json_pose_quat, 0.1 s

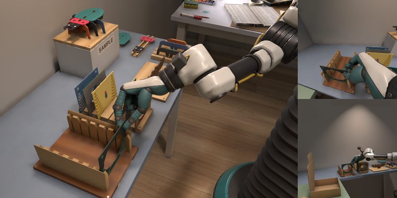R 614 -342 109, 65 23 -72, 41 -91 7, 0, tips 15 40 124, 23 53 125, 7 52 124, -10 43 56, -22 42 51. Base. Camera 847 -6 540, -51 -56 -65, -76 65 4
{"arm": {"position": [0.614, -0.342, 0.109], "rotation": [0.044, -0.905, -0.209, -0.368], "gripper": 0.000, "thumb": [0.015, 0.040, 0.124], "index": [0.023, 0.053, 0.125], "middle": [0.007, 0.052, 0.124], "ring": [-0.010, 0.043, 0.056], "little": [-0.022, 0.042, 0.051]}, "base": [0.000, 0.000, 0.000]}

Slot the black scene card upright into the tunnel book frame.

{"arm": {"position": [0.615, -0.341, 0.100], "rotation": [0.043, -0.905, -0.208, -0.369], "gripper": 0.001, "thumb": [0.017, 0.055, 0.118], "index": [0.022, 0.045, 0.122], "middle": [0.005, 0.047, 0.122], "ring": [-0.010, 0.044, 0.056], "little": [-0.021, 0.042, 0.051]}, "base": [0.000, 0.000, 0.001]}
